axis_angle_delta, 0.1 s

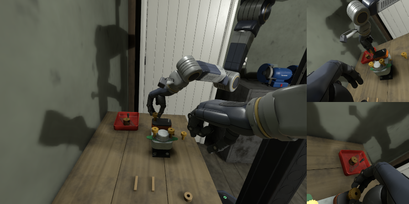R 484 -47 135, 1 1 -100, 71 -70 0, 17, tips 14 30 124, 24 63 125, 6 62 125, -10 42 56, -22 41 51. L 396 245 227, 15 -27 -95, -47 82 -31, 32, tips 15 -23 124, 24 -70 126, 7 -70 125, -10 -40 66, -21 -39 60. Base. Camera 534 518 430, -6 -92 -39, -100 4 6

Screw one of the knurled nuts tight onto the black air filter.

right position: 0.1 0.2 0.1; rotation: -0.02 0.02 -1.00 25.1; gripper: 0.2; thumb: 0.3 1.3 -0.3; index: -0.1 -0.7 -0.2; middle: 0.0 -0.5 -0.2; ring: 0.0 0.0 0.0; little: 0.1 -0.1 0.1
left position: 0.0 0.0 0.0; gripper: 3.2; thumb: 0.0 0.0 0.0; index: 0.0 0.0 0.0; middle: 0.0 0.0 0.0; ring: 0.0 0.0 -0.1; little: 0.1 0.0 0.0
base: 0.0 0.0 0.0
